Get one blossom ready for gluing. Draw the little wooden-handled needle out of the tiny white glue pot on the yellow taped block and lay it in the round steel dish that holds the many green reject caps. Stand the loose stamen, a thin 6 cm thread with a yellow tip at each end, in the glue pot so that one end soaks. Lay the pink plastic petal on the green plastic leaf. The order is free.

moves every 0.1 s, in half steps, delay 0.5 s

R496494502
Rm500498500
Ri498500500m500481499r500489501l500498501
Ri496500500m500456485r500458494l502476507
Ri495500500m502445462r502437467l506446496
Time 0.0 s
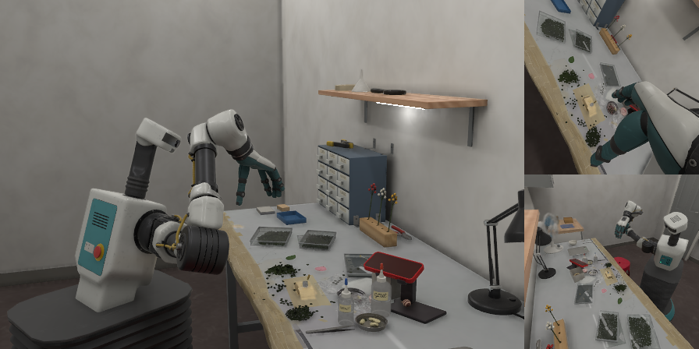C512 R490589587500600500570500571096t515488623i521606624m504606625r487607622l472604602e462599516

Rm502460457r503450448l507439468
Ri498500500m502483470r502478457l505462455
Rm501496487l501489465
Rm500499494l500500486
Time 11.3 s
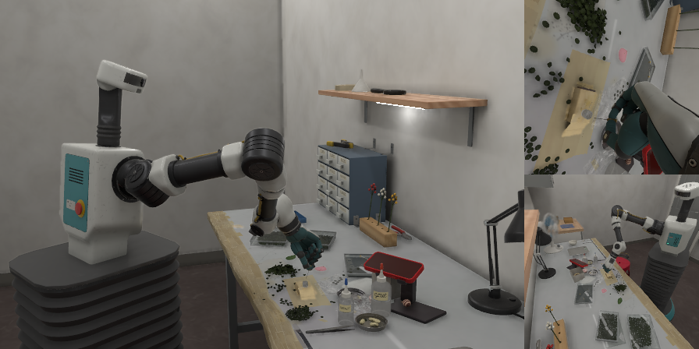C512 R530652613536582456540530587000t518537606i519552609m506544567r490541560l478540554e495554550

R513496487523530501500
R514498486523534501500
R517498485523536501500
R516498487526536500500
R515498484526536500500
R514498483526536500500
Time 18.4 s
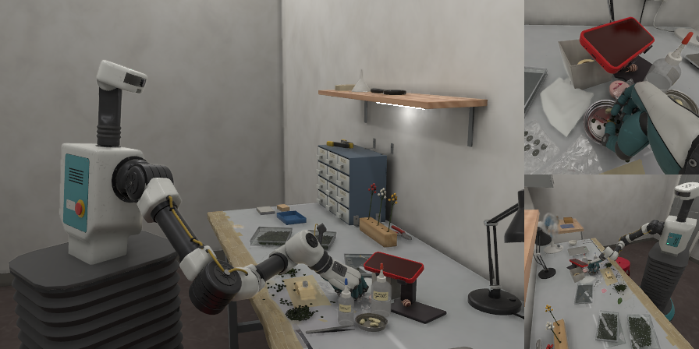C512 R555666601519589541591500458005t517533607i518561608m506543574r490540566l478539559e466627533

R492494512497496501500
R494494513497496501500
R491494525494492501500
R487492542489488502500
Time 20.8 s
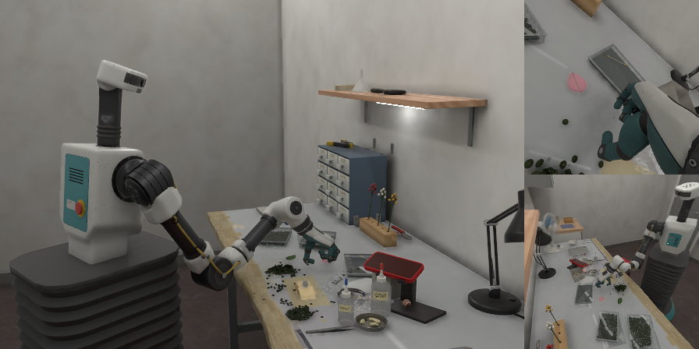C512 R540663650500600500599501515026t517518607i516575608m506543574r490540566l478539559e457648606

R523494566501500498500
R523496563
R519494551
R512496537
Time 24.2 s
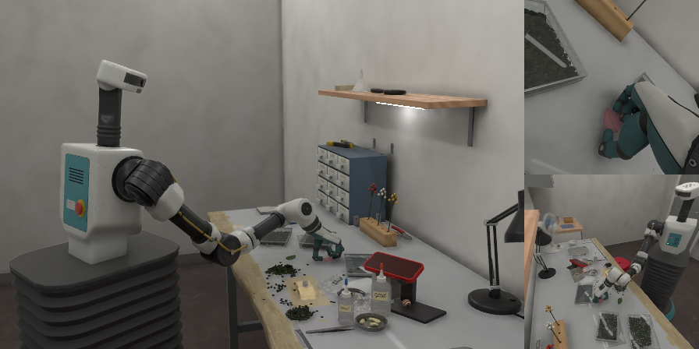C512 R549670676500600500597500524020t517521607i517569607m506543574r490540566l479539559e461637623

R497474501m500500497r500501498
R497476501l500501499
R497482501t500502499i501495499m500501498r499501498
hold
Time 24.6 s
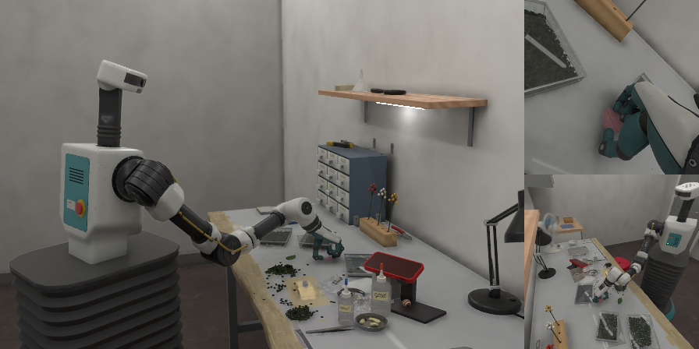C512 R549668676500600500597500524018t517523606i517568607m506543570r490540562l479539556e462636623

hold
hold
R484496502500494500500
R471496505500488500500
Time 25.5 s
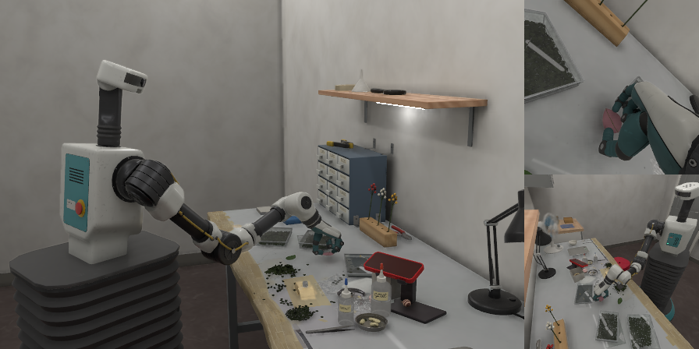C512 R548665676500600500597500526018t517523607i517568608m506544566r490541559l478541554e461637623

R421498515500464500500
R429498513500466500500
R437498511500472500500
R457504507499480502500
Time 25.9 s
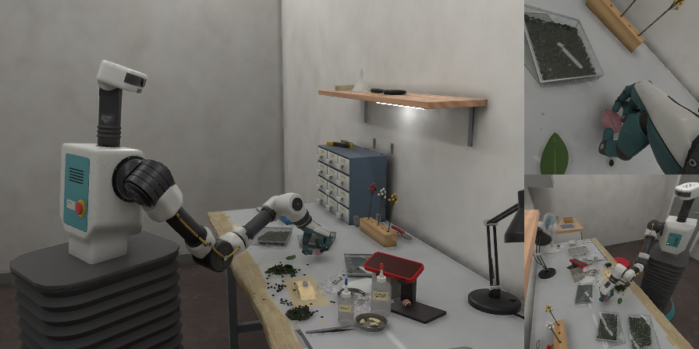C512 R536665678500600500590500544018t517523607i517568608m506544566r490541559l478541554e452642622

R472512506499488502500
R489518502
R494518501i500496498
R497510501t500501499i500498499m500499502r500500501l501500501
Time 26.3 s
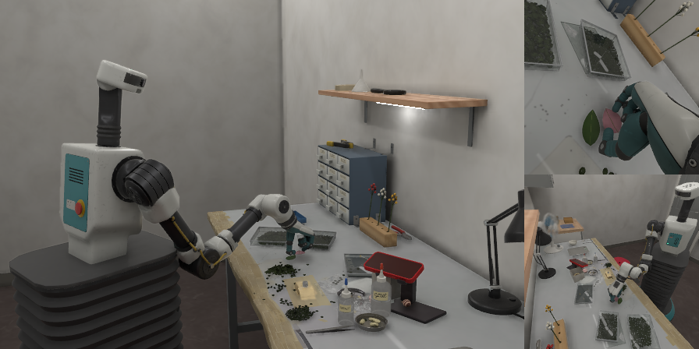C512 R522665681501600500577499563018t517523607i517568608m506544566r490541559l478541554e443646622

R498504499t500499500i500502499m500499505r500499504l500500502
Rt500497500i500505499m500499507r500500504l501498504
Ri499505500m500500506r500500502
Rr500500502l501499503
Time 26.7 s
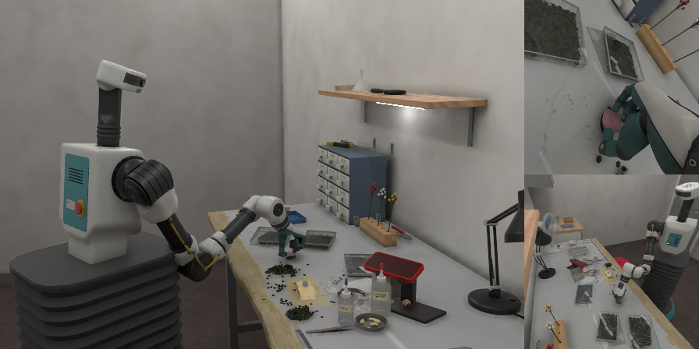C512 R517668682500600500572500569018t517523607i517568608m506544566r490541559l478541554e440647622

Rr500500502l500500502
Rr500500502
Rr500500502
hold
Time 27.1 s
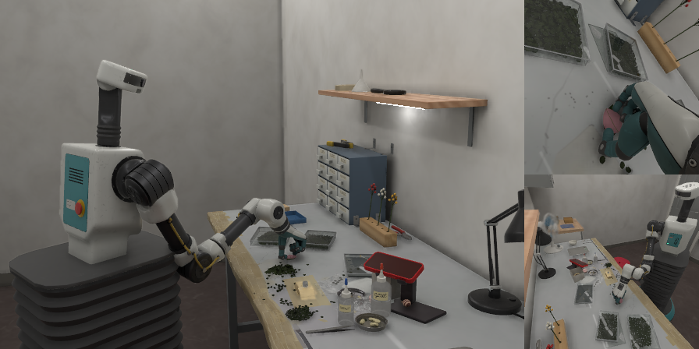C512 R517669682500600500572500569022t517521607i517572607m506543573r490541563l479539558e440647621

hold
R500480500
R504464498t500507500i501494500
R520448492506506502500t500508500i500497500
R538450482511512505500t500504499i501497499m500500498r500500498l500500498
R568458470516520508500t501507500i501495500m499500500r500499500l501500500
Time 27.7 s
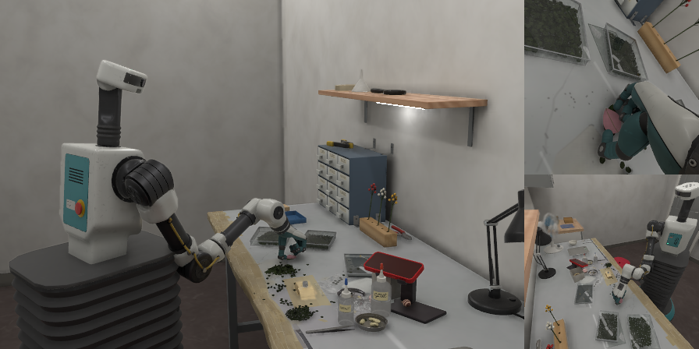C512 R517669682500600500572500569023t517520607i516573608m506544574r490541566l479539560e440647621

R588472462518524509500
R601484457519526510500t500504500i500495500m500500501r500500501l500500501
R602492455519526510500t500500499i500495500
R604494456519524508500t500500499
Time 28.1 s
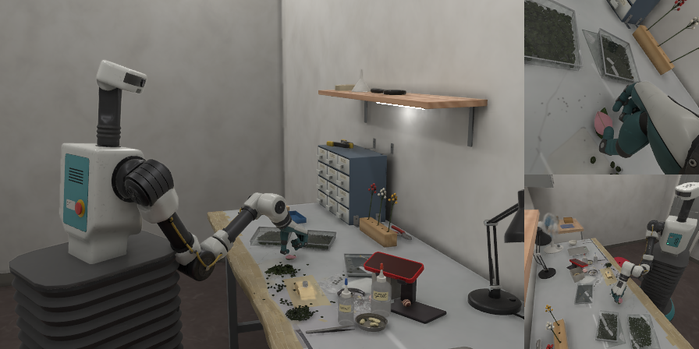C512 R521662681499600503575499566015t517527607i517569608m506544574r490541566l479539559e445646621

R604494456517524507500t500501500i500498500
R604496456517522507500t500500499i500498499
R605496454519522508500t500502499i500496498m500500497r500500497l501501498
R604496456518522509500t500499500i500499500m500501500r500500499l501500500
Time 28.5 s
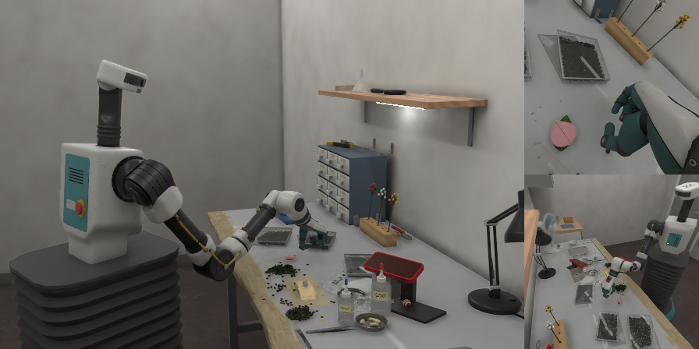C512 R539659673493599516585498553007t517532607i518563608m506543574r490540566l479539560e461643611

R601494457516524508500t500502499i500498499m500500499r500500498l500500499
R590494462514522507500t500500501i500502501m500500502r500500502l500500501
R578496465514518504500l500500501
R558496474511514502500
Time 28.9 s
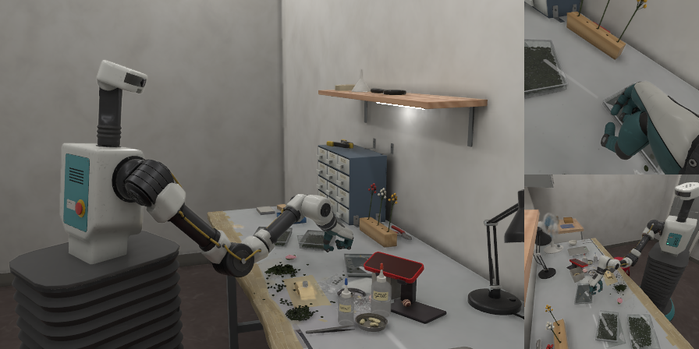C512 R559658666491595528592497540004t518532606i518560607m506543573r490540565l479539559e475637603

R538496482508510503500
R518496491
hold
hold
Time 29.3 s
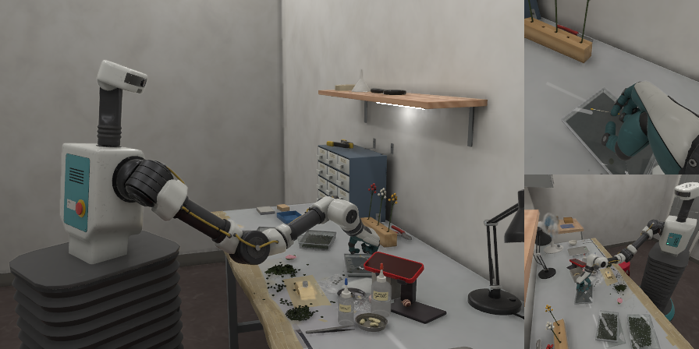C512 R578658658490591539596500526004t517533606i518561608m506543574r490540566l479539559e485626602

hold
hold
R494508508
R493518517
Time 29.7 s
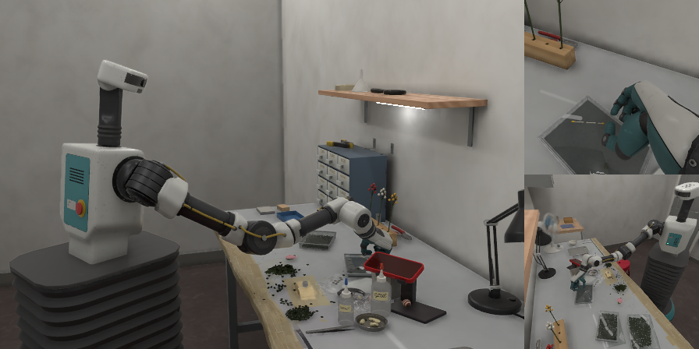C512 R583658656490590543598500522004t517533606i518561608m506543574r490540566l479539560e488621602

R493526522
R496522517499498497500
R497520508
R496516502
R496508499
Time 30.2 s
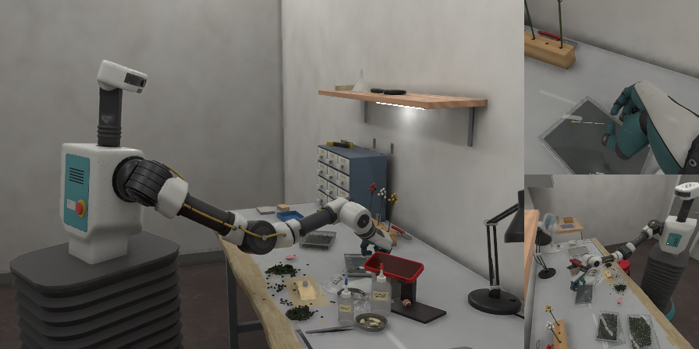C512 R583660658490590543597500522004t517533606i518561608m506543574r490540566l479539560e488622603

hold
hold
Rt500505500i500495500
hold
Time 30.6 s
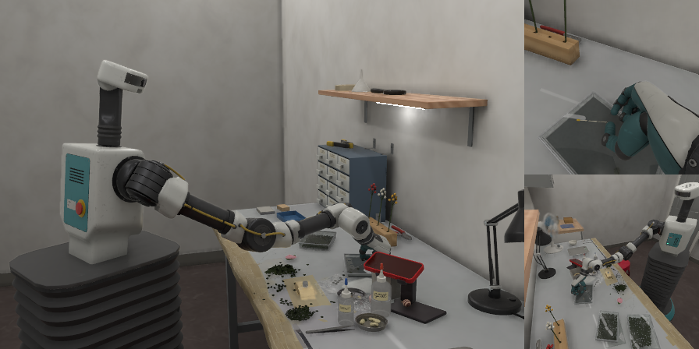C512 R583665660491590542597499523004t517533606i518561608m506543574r490540566l479539560e488621606

Ri500495500
Ri501495500
Ri501495500
Rt500501500i501496500
R497496501t500503500
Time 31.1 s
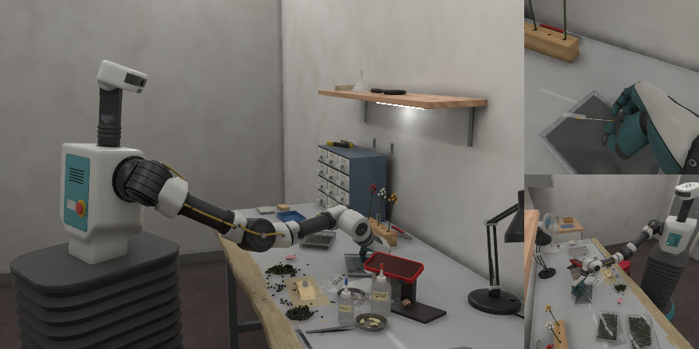C512 R583665660491590542597499523000t518536606i518558608m506543574r490540566l479539560e488621606

Rt500504500
Rt500501499i500498498r500500499
Ri500497498m500500498r500500498l500500498
Rm500500497r500500497
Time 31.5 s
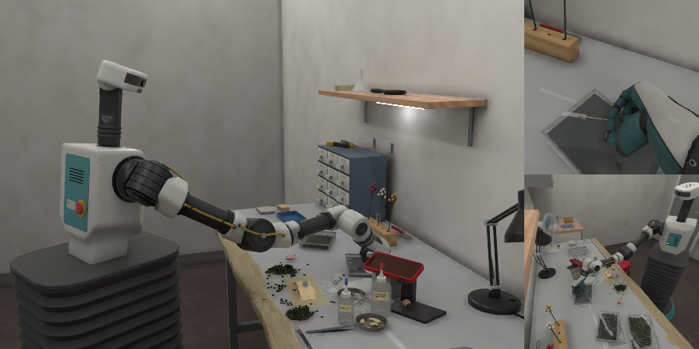C512 R583666660491590542597499523000t518538606i519552608m506543574r490540566l479539560e488621606

R496490499m500500497r500500497l501500497
R496484499m500500497l501501498
R497476498
R497470498
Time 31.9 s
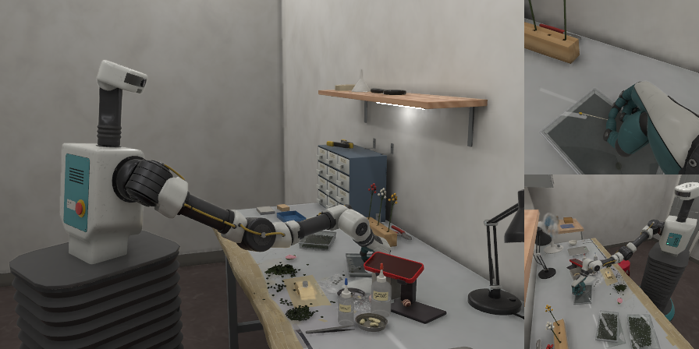C512 R583666660491590542597499523000t518538606i519552608m506544573r490540565l478539559e488621606

R496468499r500501499l500500499
R497470501
R497480501
hold
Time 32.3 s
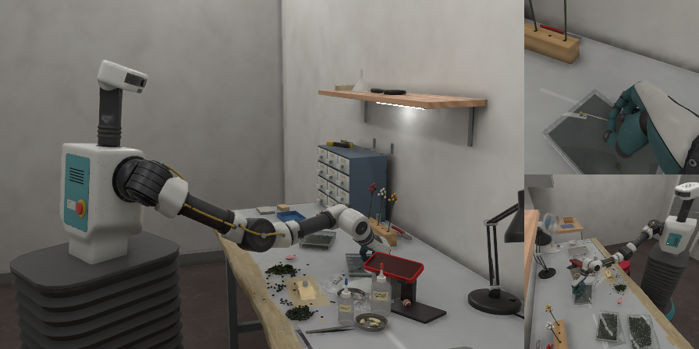C512 R583664660490590542597499523000t518538606i519552608m507544570r490540563l479540556e488621606

hold
hold
R487486494496502499500
R480476487488502499500
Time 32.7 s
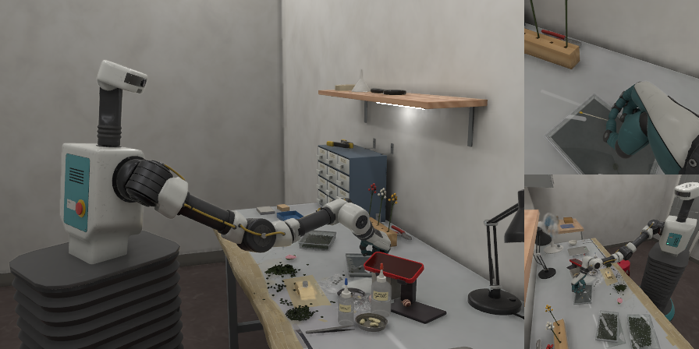C512 R583659660491590542597499523000t518538606i519552608m507544570r490541562l479540556e488621605

R467464478478502497500
R458458470470502495500
R448462463464502493500
R446470459460502495500
R444478461458502494500
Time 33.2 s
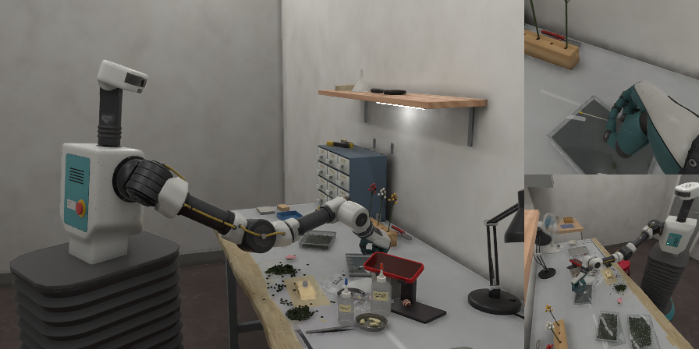C512 R582658659491591540598500522000t518538606i519552608m507544570r490541562l479540556e487623604

R444482461457502496500
R444486461458504494500
R444486458456504495500
R446486459457502493500
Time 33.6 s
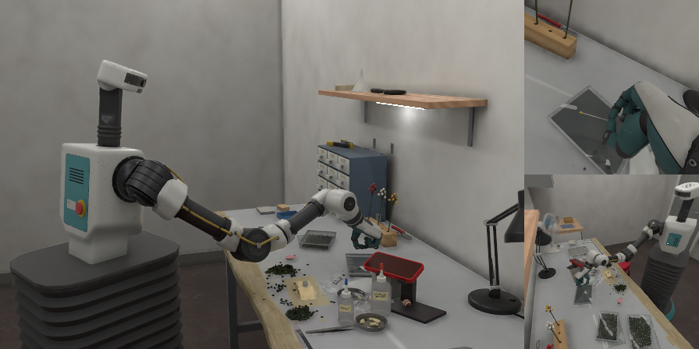C512 R572651650496599516598501520000t518538606i519552608m507544570r490541562l479540555e483629603

R443486460456502495500
R444488461457502496500
R444490461457504496500
R446488462458504494500
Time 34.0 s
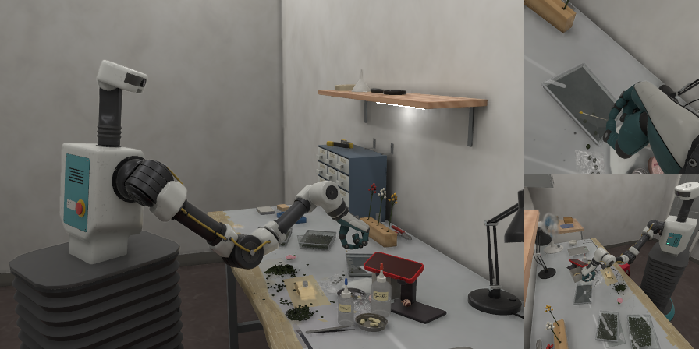C512 R564649643500600492598502518000t518538606i519552608m507544570r490541562l479540555e477634605

R444488461457504493500
R444488461457502493500
R446488459456502495500
R446488459457504496500
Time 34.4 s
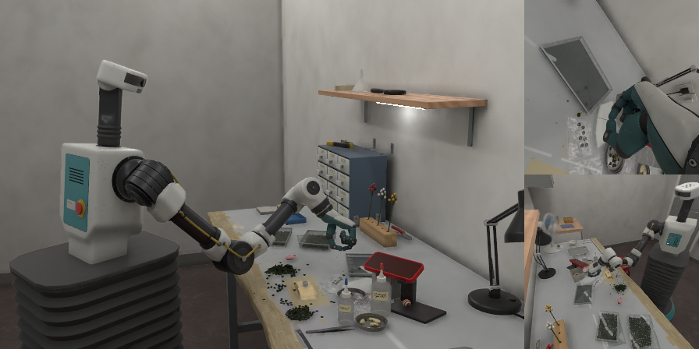C512 R554647634503594465599502515000t518538606i519552608m507544570r490541562l479540555e470639608

R446488459458504494500
R444490461458504494500
R446490462458504494500
R448492463460504495500
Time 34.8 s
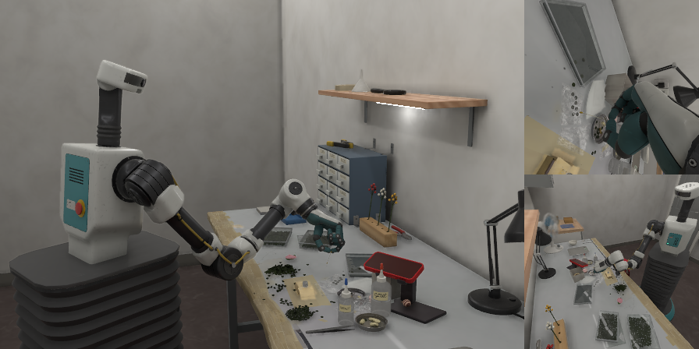C512 R542645624507578438599502513000t518538606i519552608m507544570r490541562l479540555e461644610

R453496466467502495500
R463506473478502497500
R473514480
R485512490496500499500
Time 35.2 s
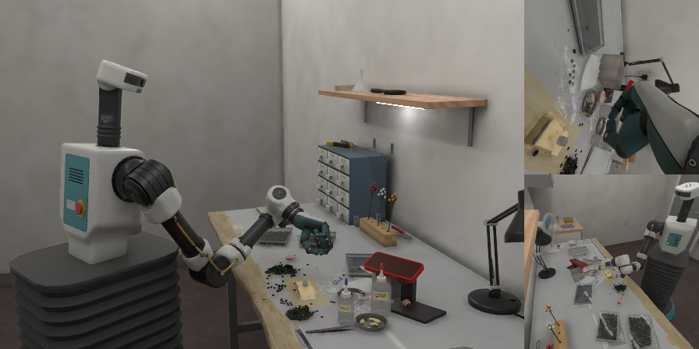C512 R534643617508561421599501510000t518538606i519552608m507544570r490541562l479540555e452649609

hold
hold
hold
R500506500
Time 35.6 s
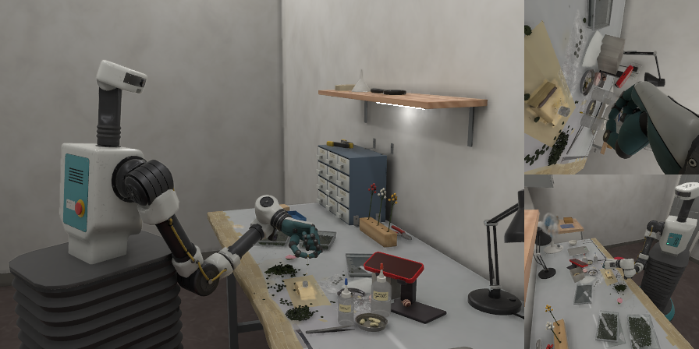C512 R526643611508547412600500509000t518538606i519552608m507544570r490541562l479540555e445653606

R500514500
R500518500
R497516501
R497516501
R497516501
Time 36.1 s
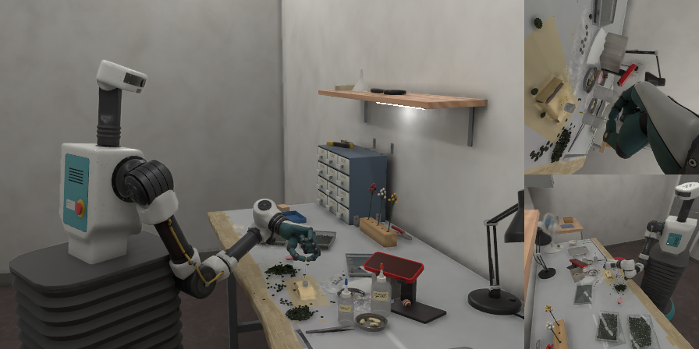C512 R526644610508547412600500509000t518538606i519552608m507544570r490541562l479540555e444653605

R497514501
R497512501i500499499
R497506501t500501500i500499500
Rt500499500i500501500
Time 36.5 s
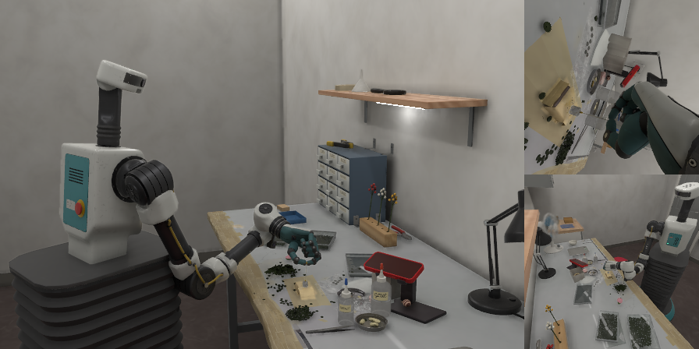C512 R526649610508547412600500509000t518538606i519552608m507544570r490541562l479540555e443654604

R498498499t500496500i500503500
Rt500494501i499507500
Rt500494501i499510500m500500502r500500502l500500502
R497496501t500497500
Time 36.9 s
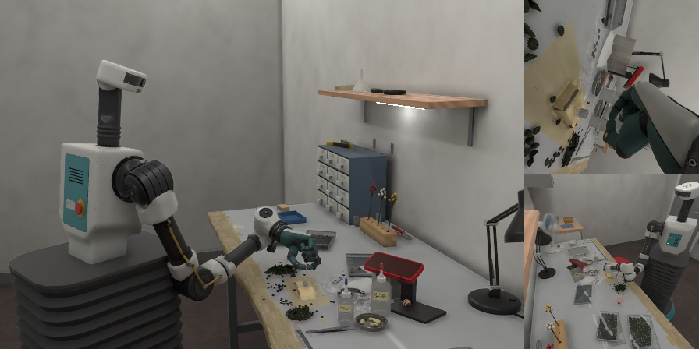C512 R526651611508547412600500509000t518538606i519552608m507544570r490541562l479540555e442654603

Rm500500502r500500502
Rm500500503r500500502l500500502
hold
Rr500500502
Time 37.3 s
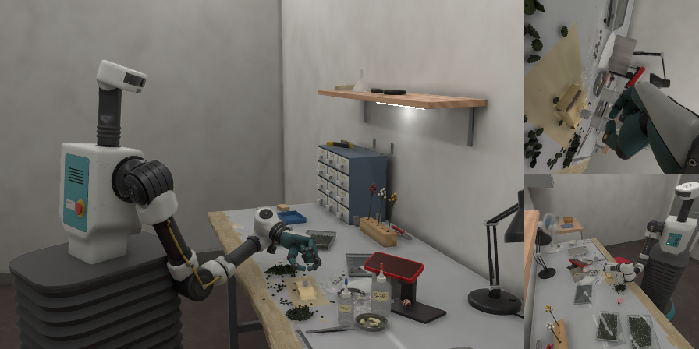C512 R526652610508547412600500509002t517534607i519557608m506544570r490541562l479540556e442654603

Rr500499501
Rl501499501
hold
R498488503
R497476508
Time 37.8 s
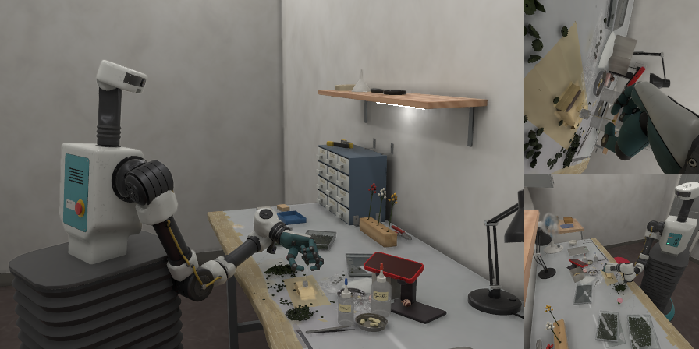C512 R526652611508547412600500509007t517532606i518563608m507543574r490540566l478539559e442654603

R496460517504500501500t499489501i498511499
R495448526512500501500t497486500i498514499
R494442534519500501500t498488500
R494440542525500502500t500494499
R493448539525500502500t501498500
R495458530521500502500
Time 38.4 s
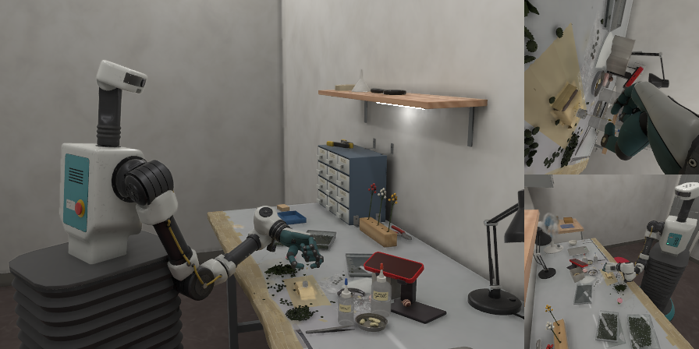C512 R526648612508547412600500509010t517529607i518565608m507543574r490540566l479539560e443653605

R495474518513500502500
hold
hold
hold
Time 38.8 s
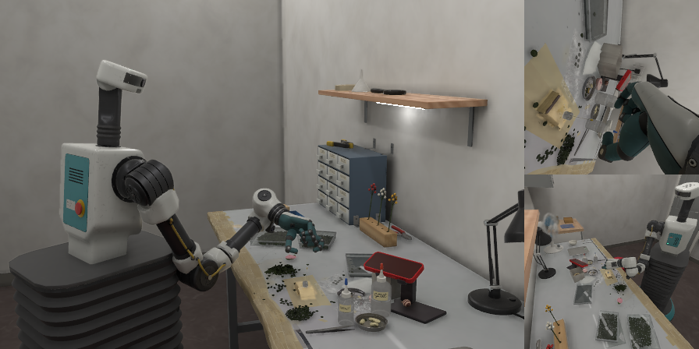C512 R525639619507560420600500509028t516517607i516577607m507544574r490540566l479539560e446649614

hold
hold
hold
hold
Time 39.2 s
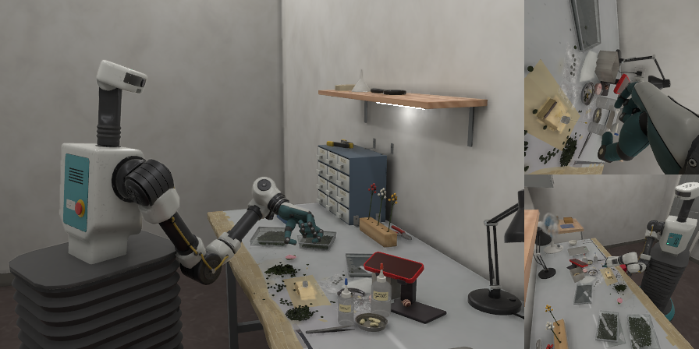C512 R525636622507564424600500509028t516517607i516577607m507544574r490540566l479539560e448647617

hold
hold
hold
hold
